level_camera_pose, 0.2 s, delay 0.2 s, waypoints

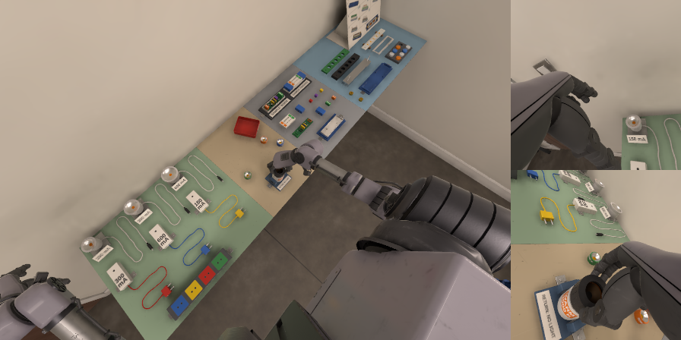R 116 890 344, 1 100 1, -100 1 4, 49, tips 16 15 124, 23 78 125, 5 78 125, -12 43 57, -28 40 51. L -599 636 -77, -12 98 15, 96 15 -25, 96, tips 15 12 123, 26 -105 124, 5 -106 125, -16 -106 122, -40 -102 103. Base. Camera 998, 0 93 36, 100 0 0
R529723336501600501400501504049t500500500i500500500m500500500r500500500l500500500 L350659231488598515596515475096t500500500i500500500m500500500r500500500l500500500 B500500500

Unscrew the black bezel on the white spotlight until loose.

R529723336500600501438501422034t499516497i500492499m500492498l500501499
